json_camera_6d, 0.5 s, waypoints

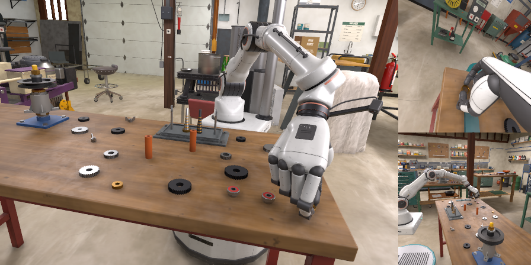R 230 163 537, 6 96 27, -57 26 -78, 10, tips 25 43 155, 25 88 157, 9 62 92, -14 58 82, -31 58 74. Base. Camera 334, 5 -94 -35
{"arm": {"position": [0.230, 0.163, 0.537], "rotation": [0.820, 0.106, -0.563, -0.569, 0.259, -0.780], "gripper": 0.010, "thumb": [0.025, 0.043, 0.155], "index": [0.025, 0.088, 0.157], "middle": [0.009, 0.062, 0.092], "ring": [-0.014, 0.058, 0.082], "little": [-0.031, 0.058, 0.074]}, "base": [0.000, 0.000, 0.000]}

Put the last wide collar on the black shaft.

{"arm": {"position": [0.190, 0.090, 0.590], "rotation": [0.946, 0.020, -0.323, -0.313, 0.314, -0.897], "gripper": 0.000, "thumb": [0.025, 0.052, 0.152], "index": [0.027, 0.079, 0.153], "middle": [0.009, 0.064, 0.089], "ring": [-0.014, 0.062, 0.079], "little": [-0.030, 0.059, 0.073]}, "base": [0.000, 0.000, 0.000]}
